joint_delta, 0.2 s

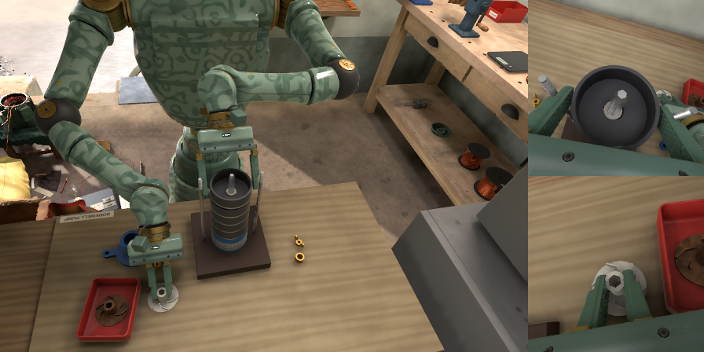R joints 65 28 -80 75 39 -61 -97, 668 -173 38, 71 0 -71, -1 -100 -1, 18. L joints 89 13 -86 103 73 -113 -56, 553 -4 237, 72 0 -69, 0 -100 -1, 97. Torso joints 328. Base. Camera 998 -91 782, -63 22 -74, 23 97 10

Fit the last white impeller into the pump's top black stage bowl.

R500501501504500498502482 L498501501499500504498503 B500500500
